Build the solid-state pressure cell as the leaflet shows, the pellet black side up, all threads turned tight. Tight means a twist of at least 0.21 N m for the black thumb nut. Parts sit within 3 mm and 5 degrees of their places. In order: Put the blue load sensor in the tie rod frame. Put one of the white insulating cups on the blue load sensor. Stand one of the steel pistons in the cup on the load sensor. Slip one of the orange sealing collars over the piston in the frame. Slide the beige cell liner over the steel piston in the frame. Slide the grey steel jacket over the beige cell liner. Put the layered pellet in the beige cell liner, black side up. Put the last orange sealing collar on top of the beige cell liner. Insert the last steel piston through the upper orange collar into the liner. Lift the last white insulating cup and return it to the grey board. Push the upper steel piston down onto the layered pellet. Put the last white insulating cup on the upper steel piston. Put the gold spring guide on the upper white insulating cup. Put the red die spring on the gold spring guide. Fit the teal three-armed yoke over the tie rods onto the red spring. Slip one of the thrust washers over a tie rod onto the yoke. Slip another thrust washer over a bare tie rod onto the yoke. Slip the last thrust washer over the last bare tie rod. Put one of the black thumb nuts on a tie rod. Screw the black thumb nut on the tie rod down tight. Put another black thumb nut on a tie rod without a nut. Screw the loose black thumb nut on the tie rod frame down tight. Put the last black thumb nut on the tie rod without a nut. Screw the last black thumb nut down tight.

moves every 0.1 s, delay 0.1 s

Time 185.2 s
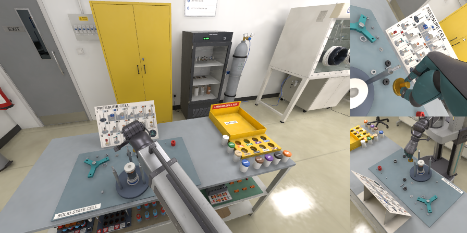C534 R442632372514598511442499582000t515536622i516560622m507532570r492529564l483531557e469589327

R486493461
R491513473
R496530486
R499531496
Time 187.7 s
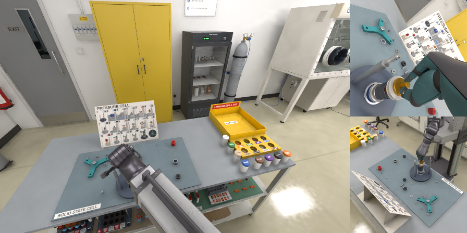C534 R437645356515598514442497582000t515536622i516560622m507532570r492529564l483531557e467601313

hold
hold
Rt502508498i501494499r500500499
R501499502t500501500i500499500r500500499l501500500
Rt500499500i500501500r499500500l500500499
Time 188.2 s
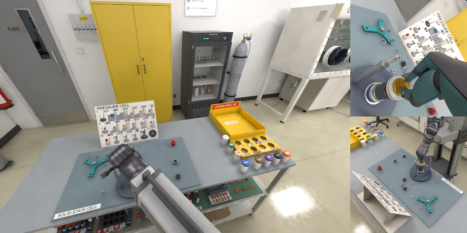C534 R437645356515598514442497582000t515535622i516561622m507532570r492529564l483531557e467601313

R501497501r499500500l499500500
R501487500t500499499i500501500r499500500l500500501
R503477502i500501500r501500500l500500501
R509469511t500496500i499504501m500500501r501500501l501500501
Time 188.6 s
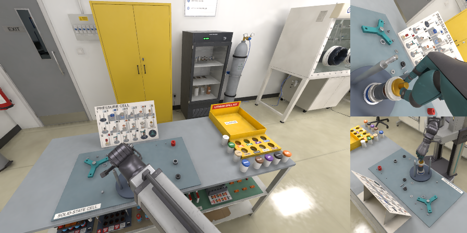C534 R437639357515598514442497582000t515534622i516562622m507532570r492529565l482531556e467597313

R516468521t500492500i499507501m500500503r500500505l501500505
R525482531t500489500i499510500m500502511r499501509l500500509
R531500538499500500500t500488500i500511500m500501507l500500506
R533513541t500488500i500512500m499503511r499501506l499501508
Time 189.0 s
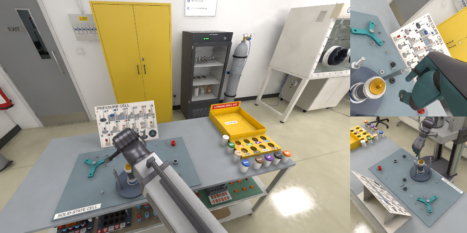C533 R445631366515598514442497582011t515525622i515570623m507533576r492529571l483531562e475590324

R532519540t500489500i500510500m499502507
R532521540500500500500t500493500m499502507r500501503l500501505
R531521539499501500500m500501503r500501502
R531522539m500501502r500501502l500501502
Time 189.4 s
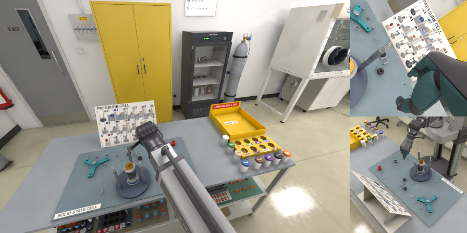C534 R460640385515598512442499582030t515514622i515581623m506536586r491531577l482531568e485597338

R532522540500500500500i500501500l500501502
R532521539500500500500
R531521539
R531522538500500500500
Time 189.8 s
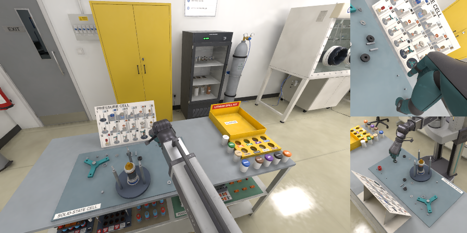C534 R474650402514598511443499582031t515513622i515582623m506536586r491531578l482532570e496604354

R531522538
R531522538500500500500
R530523537
R527525533500501500500
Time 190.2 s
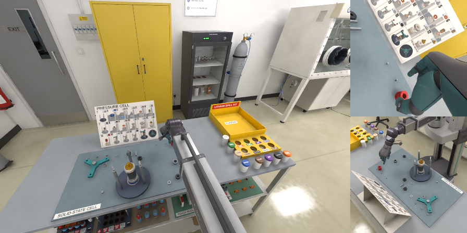C534 R486659416514598511442500582031t515513622i515582623m506536586r491531578l482532570e506612369

R523527528
R514525518500500500500
R507520507
R502511501
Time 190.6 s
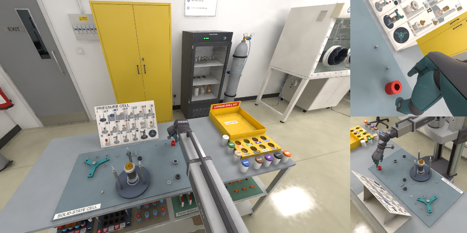C534 R494670426514598510443500582031t515513622i515582623m506537586r491531578l482532570e512621377

R501503500
hold
hold
R499505502t500501500i500501500
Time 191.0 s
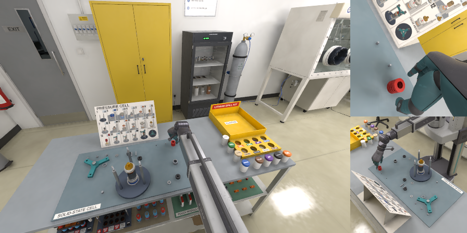C534 R494672426514598510443500582031t515513622i515582623m506537586r491531578l482532570e512622377

R497511503t500504500i500498500
R497514502
R499513501
R501509501t500502500i500497500
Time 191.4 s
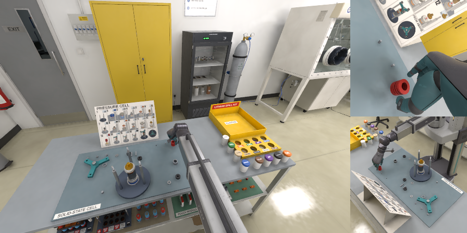C534 R493678427514598510443500582026t515517622i515580623m506537586r491531578l482532570e510627377

R501506501
R501503500t500496500i500497500
hold
Ri500498500
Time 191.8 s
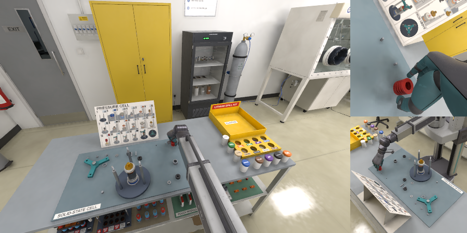C534 R493679427514598510443500582027t515515622i515577623m506537586r491531578l482532570e510628377

Ri500497500
Ri499494500
Ri499493500
Ri500492499
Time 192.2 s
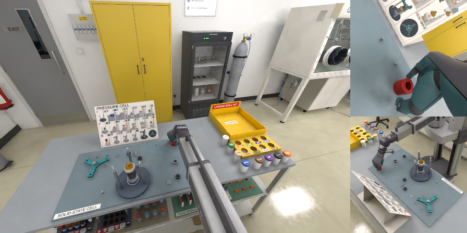C534 R493679427514598510443500582026t515513622i515572623m506537586r491531578l482532570e510628377

Ri501492499
hold
Rt500502500i500501500
Rt500507500i500497500m500499498r500499498l501500499
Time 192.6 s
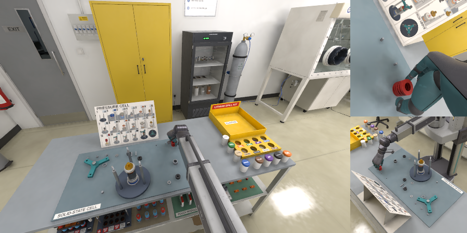C534 R493679427514598510443500582022t515514622i516565622m506537586r491531578l482532570e510628377

Rt501511499i501492499m500498496r500499496l501499496
Rt501513498i502488498m500498496l502499496
Rt501511498m500499496r500499497
Rt500507498i500496499m500500499l501500500
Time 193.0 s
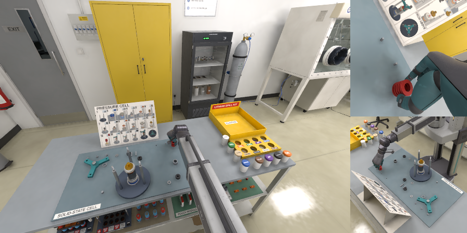C534 R493679427514598510443500582013t516520622i516562622m506535582r491530575l483531566e510628377

Rt500501500i499507501m500501502r500500501l500501502
Rt500496501i499515501m500501505r500501503
Rt499495501i499516501m500501505l500500502
Rm500501503l499501502
